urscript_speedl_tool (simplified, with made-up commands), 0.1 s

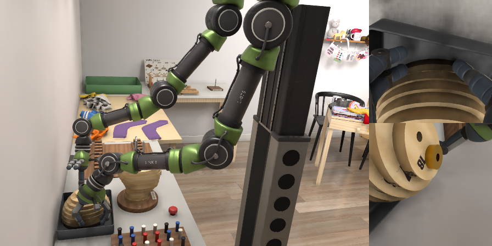R -356 620 1008, 8 48 -87, 4 -88 -48, 126, tips 0 -103 127, 12 102 129, -12 102 129. L -273 697 913, -4 99 9, -92 0 -39, 52, tips 0 35 146, 12 -34 146, -12 -34 147. Base. Camera 740, 2 33 94, 100 -7 0

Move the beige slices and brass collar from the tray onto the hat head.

right: speedl(in_tool([0.027, 0.009, 0.065, 0.02, -0.11, -0.05]), a=5)
right: rq_move(0)
right: set_thumb([0.000, 0.000, 0.000])
right: set_index([0.000, 0.000, 0.000])
right: set_middle([0.000, 0.000, 0.000])
left: speedl(in_tool([-0.051, 0.011, 0.021, -0.06, -0.06, -0.09]), a=5)
left: rq_move(148)
left: set_thumb([0.000, 0.000, 0.000])
left: set_index([0.000, 0.000, 0.000])
left: set_middle([0.000, 0.000, 0.000])
set_base([0.000, 0.000, 0.00])
